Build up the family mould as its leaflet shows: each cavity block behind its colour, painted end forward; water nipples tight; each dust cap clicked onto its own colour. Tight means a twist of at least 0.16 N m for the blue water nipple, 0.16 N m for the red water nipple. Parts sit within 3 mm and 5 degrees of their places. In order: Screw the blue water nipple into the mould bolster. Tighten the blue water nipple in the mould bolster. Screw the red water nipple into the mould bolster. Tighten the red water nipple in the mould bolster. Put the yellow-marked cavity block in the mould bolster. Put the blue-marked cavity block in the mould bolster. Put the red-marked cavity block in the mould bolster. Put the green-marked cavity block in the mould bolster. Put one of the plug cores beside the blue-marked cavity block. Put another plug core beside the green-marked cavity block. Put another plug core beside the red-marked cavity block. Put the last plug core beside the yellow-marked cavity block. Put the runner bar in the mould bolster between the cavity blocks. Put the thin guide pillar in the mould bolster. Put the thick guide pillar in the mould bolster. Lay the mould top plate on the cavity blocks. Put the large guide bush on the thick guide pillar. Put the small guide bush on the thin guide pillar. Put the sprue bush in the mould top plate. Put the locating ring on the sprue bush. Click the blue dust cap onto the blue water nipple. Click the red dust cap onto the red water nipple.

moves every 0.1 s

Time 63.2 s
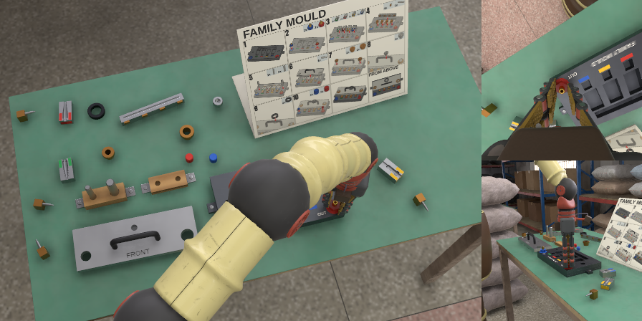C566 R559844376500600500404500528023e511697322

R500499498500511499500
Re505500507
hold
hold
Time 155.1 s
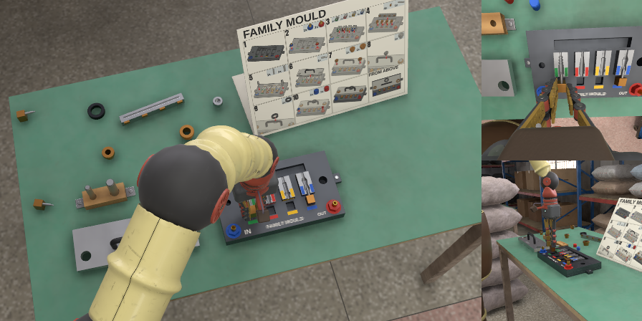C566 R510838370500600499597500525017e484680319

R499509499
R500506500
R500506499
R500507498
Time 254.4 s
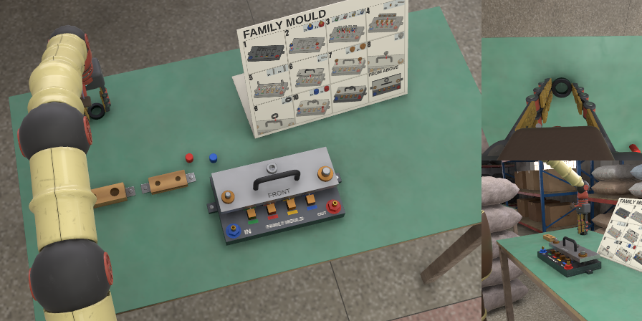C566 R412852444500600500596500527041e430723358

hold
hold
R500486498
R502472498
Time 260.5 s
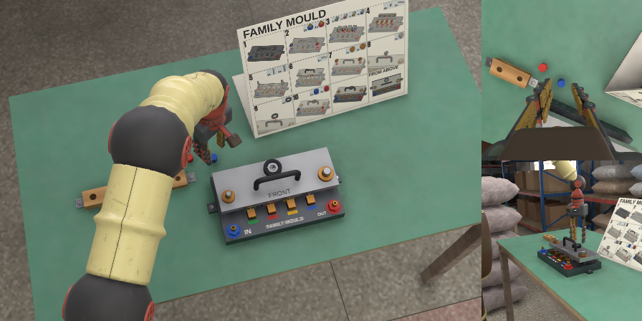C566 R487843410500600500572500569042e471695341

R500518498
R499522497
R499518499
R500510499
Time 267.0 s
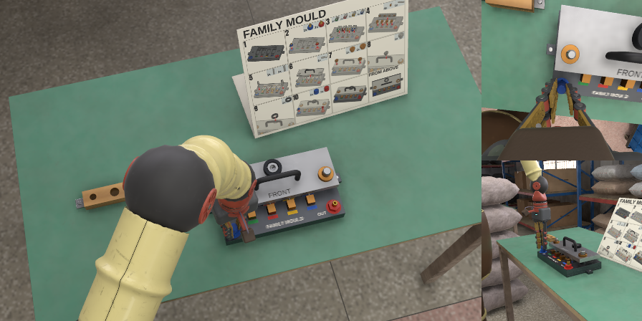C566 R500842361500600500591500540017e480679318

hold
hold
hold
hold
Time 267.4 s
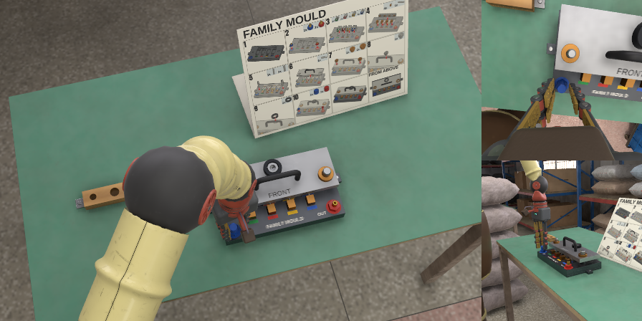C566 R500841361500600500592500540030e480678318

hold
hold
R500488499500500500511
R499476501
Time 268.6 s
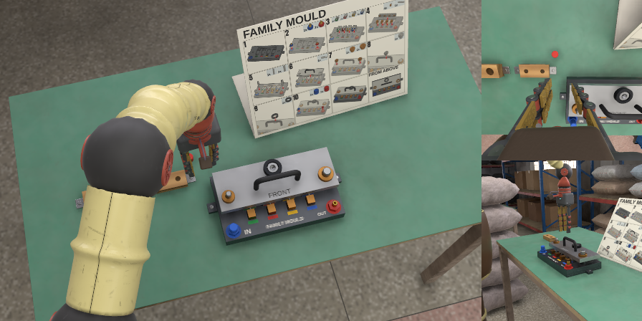C566 R480829398500600499596500529041e467679328

R475520542501504500500
R479528533501504500500
R487528519
R495522507502501501500
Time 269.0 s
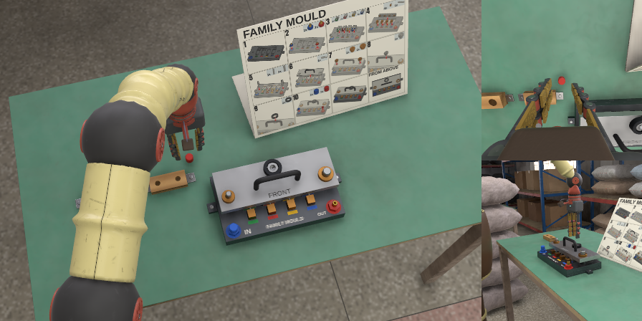C566 R472840411501600499597500524041e463692340

R500511500
hold
hold
hold
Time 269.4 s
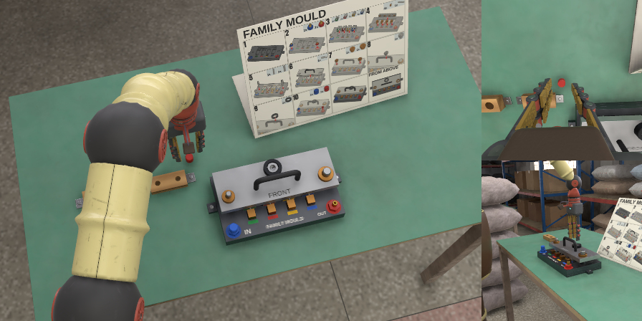C566 R472842410500600500597500524041e463694342

R500509499
R500519499
R500522498
R500518499
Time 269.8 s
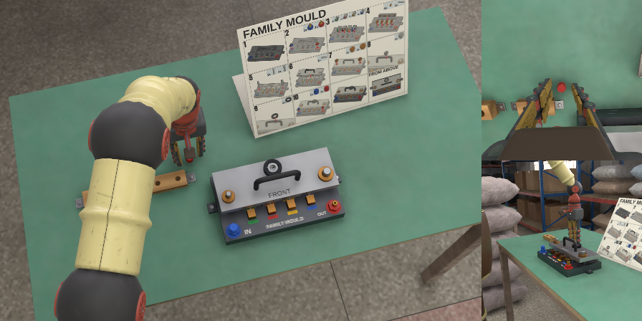C566 R472850411500600500597500524041e464698344

R499510498
hold
hold
R500498498500500500468
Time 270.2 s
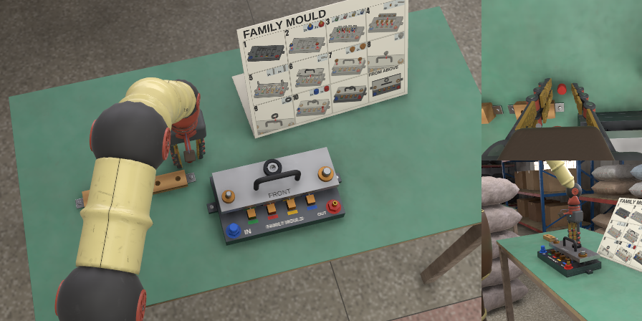C566 R472852410500600500597500524041e464700345

hold
hold
hold
hold
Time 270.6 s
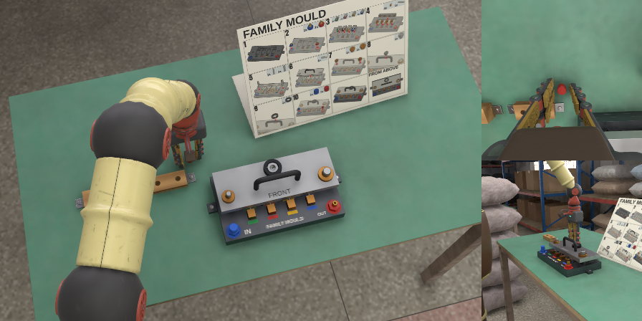C566 R472852410500600500597500524029e464700345

hold
hold
R500498499
hold
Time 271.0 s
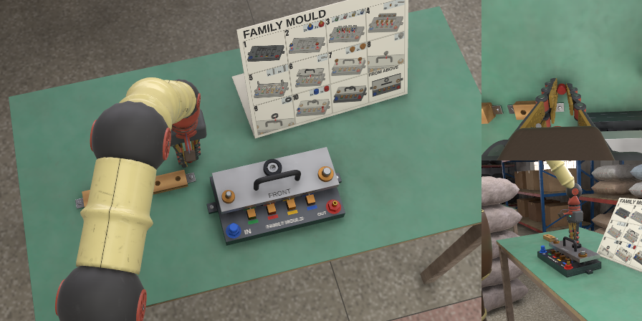C566 R472852410500600500597500524018e464700345

hold
hold
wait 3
R500497498
hold
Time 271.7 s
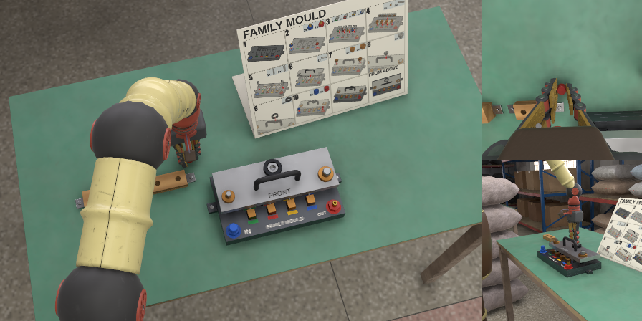C566 R472852410500600500597500524017e464700345

hold
hold
hold
R499486499
R500471499
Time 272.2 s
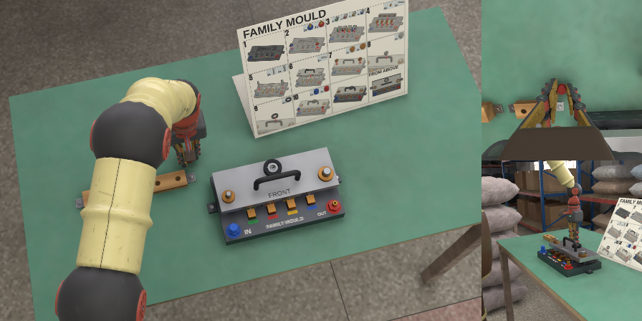C566 R472851410500600500597500524017e464699345

R502452498
R506442496
R519441492
R534451486
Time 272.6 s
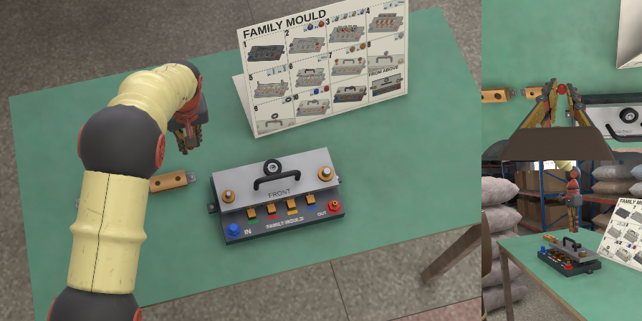C566 R474831409500600501597500524017e464684335

R549469480
R559484477
R563494475
R563497475
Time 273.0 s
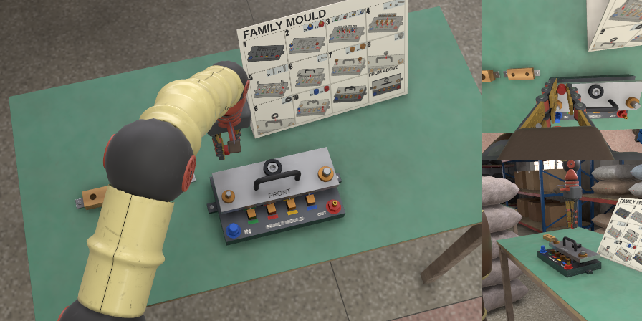C566 R499820399499600500597501524017e476679326

R562499474
R562499474
R562499474
R563499475
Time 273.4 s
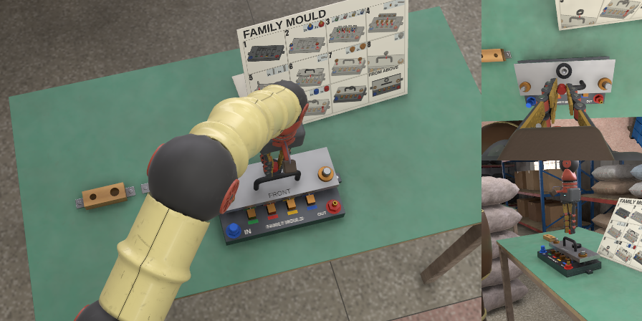C566 R526820389499600500597501524017e489679321

R563501475
R561505475
R554518478
R544530481
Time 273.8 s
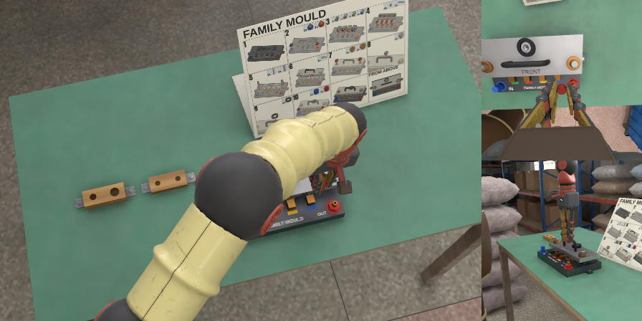C566 R551823379499600500597501524017e503684318

R527533488
R512526495
R502514497
hold
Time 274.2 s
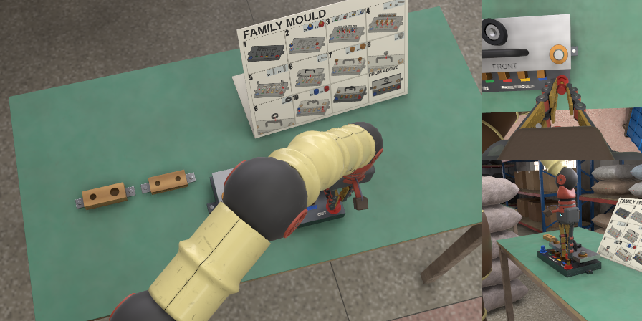C566 R559835376499600500597501524017e509692320

hold
hold
hold
hold
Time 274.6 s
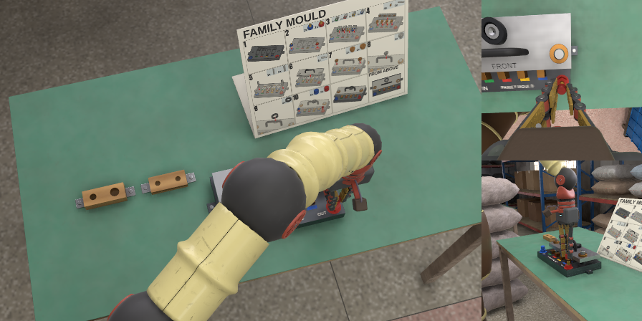C566 R559835376500600500597500524017e509692320

R500499499
R500499499
R500499499
hold
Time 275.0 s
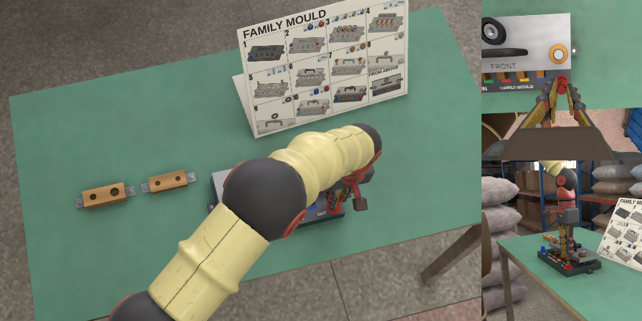C566 R559835376500600500597500524017e509692320

hold
R500503499
R500509498
R499511498
R500510498
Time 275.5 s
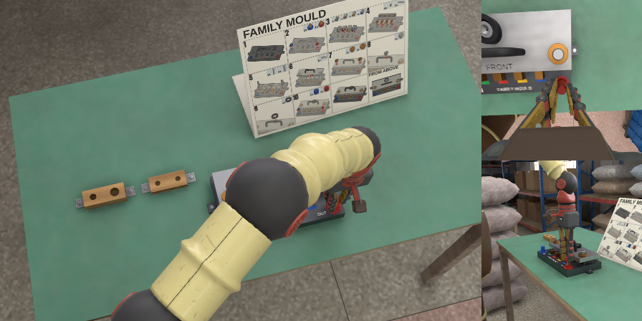C566 R559839376500600500597500524017e510694321

R499511498
R499511498
R500506498
hold
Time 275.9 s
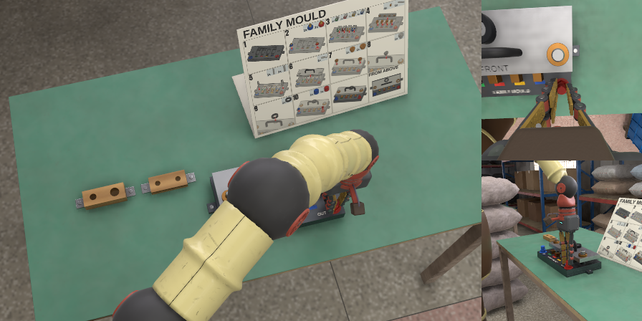C566 R559842376500600500597500524017e511696322

hold
R500501498
R500497498
hold
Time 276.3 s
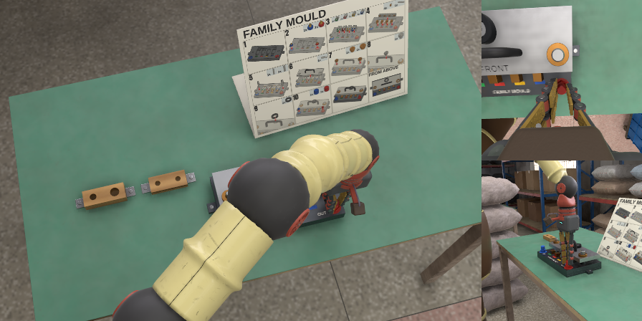C566 R559842376500600500597500524017e511696322

hold
R500497498501500499513
hold
R500497498500500500500
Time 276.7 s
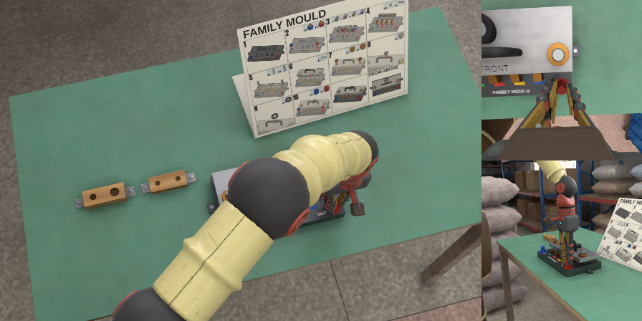C566 R559842376500600501597500524018e511696322

hold
hold
R499498499
hold
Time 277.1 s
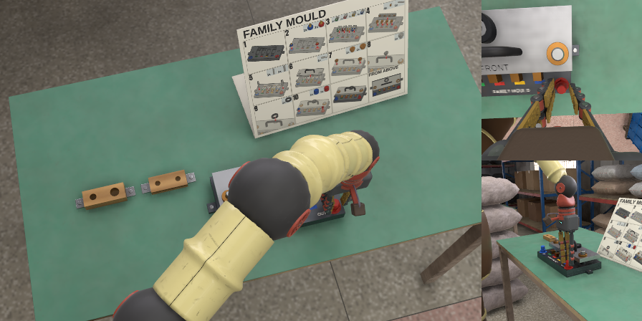C566 R559842376500600500597500524030e511696322

hold
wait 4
R499497498
hold
hold
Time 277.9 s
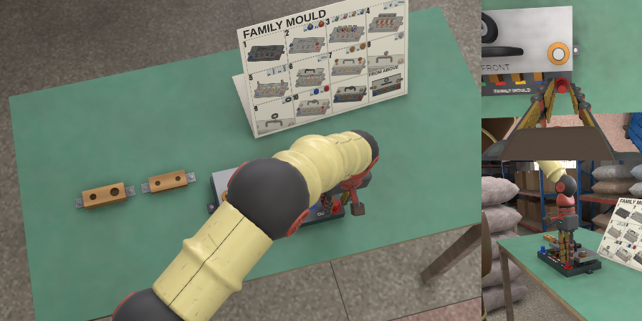C566 R559841375500600500597500524030e510695322

R500499499
R500497499
R500488499
R500476499500500500539
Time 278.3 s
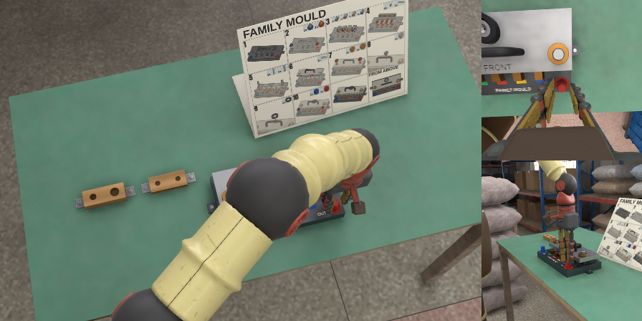C566 R559838376500600500597500524030e510694321

R499465498
R499459498
R500457499
R500457499
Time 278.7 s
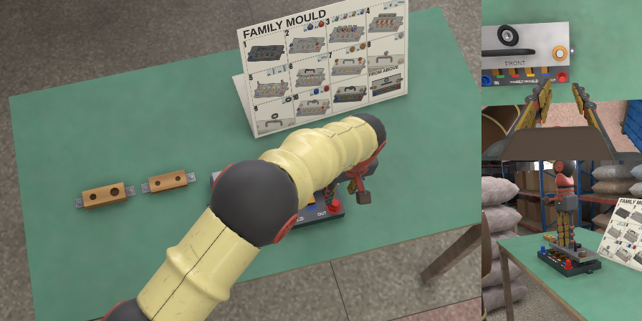C566 R559821375500600500597500524048e506685316

R500457499
R500458499
R500465499
R500475499
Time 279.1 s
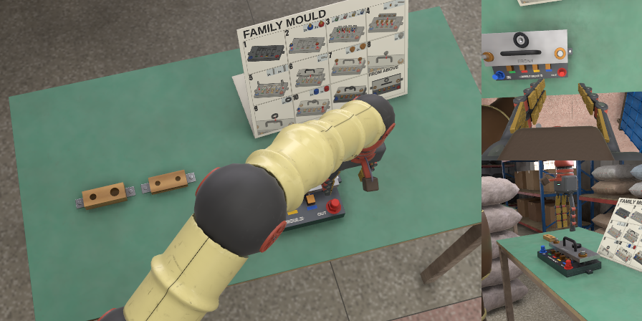C566 R559807375500600500597500524069e501676311

R500486499
hold
hold
hold
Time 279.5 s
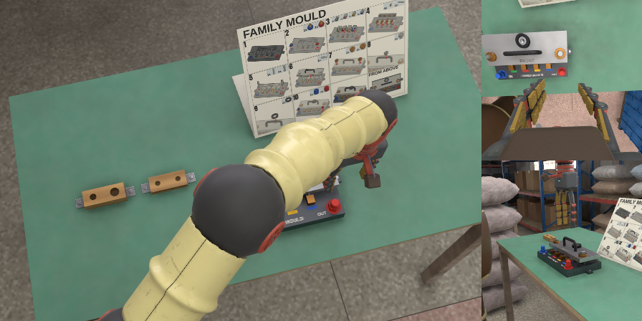C566 R559804376500600500597500524069e501675311

hold
hold
hold
hold
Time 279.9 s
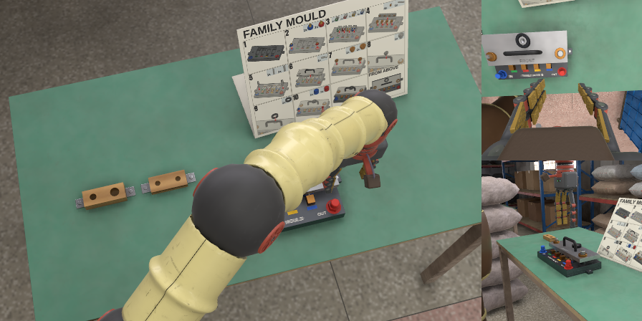C566 R559804375500600500597500524069e501675311

hold
hold
hold
hold
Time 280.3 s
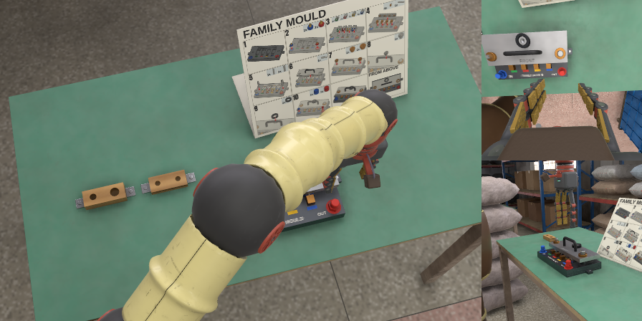C566 R559804375500600500597500524069e501675311

done
